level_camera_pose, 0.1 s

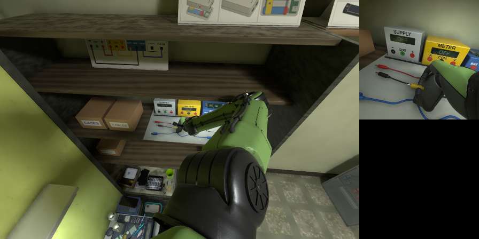R -14 659 572, -42 90 13, 18 -5 98, 1, tips 18 34 106, 19 56 108, 6 44 67, -10 41 59. Base. Head -63 45. Camera 1610, 0 71 71, 100 0 0
R497665393458590513518495598001t500500500i500500500m500500500r500500500 B500500500 E500500

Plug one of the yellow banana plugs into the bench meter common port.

R497664393460590515519493598000t500503499i501495497m500501499r500501499
